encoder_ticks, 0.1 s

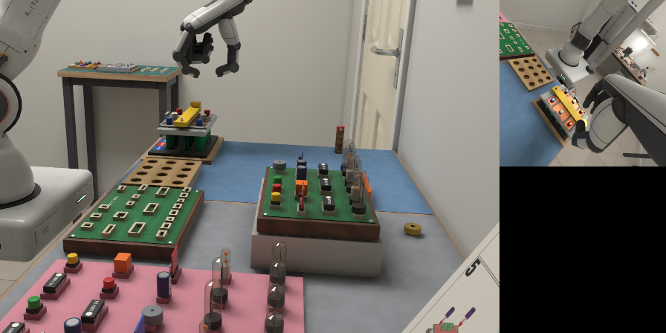R joints -40 26 74 -52 153 135, 410 321 163, 1 2 -100, -93 -38 -1, 19, tips 24 38 154, 24 95 157, 9 62 104, -14 57 90, -30 56 80. Torso joints 366. Base. Camera 610 -862 338, -8 95 -31, 100 9 4
1596,2345,2885,1455,3786,3582,19,24,38,154,24,95,157,9,62,104,-14,57,90,-30,56,80,366,0,0,2048

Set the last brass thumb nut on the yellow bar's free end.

1628,2365,2856,1251,3905,3326,19,24,38,155,24,95,157,9,62,104,-14,57,93,-30,56,83,366,0,0,2048
